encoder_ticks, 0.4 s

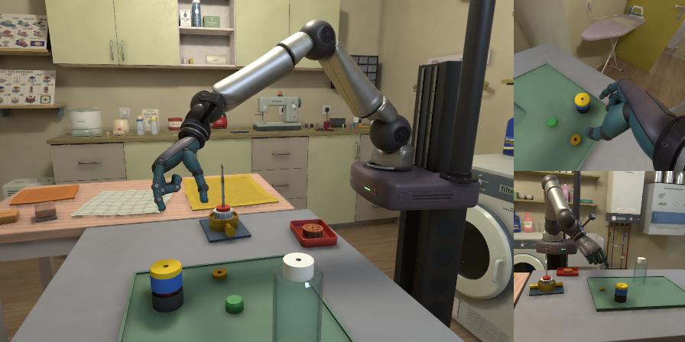R joints -9 45 13 75 42 34 -31, 633 320 990, -24 44 -86, 89 46 -1, 47, tips 15 5 124, 15 89 125, 6 43 74, -10 40 66, -22 39 59. Torso joints 664. Base. Camera 549 941 1187, -9 -97 -22, -100 10 0
1943,2555,2197,2897,2522,2435,1698,47,15,5,124,15,89,125,6,43,74,-10,40,66,-22,39,59,664,0,0,2048

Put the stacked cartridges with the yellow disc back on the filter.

1868,2716,2202,2700,2491,2479,1720,46,15,5,124,15,89,126,6,44,74,-10,40,66,-21,39,59,664,0,0,2048
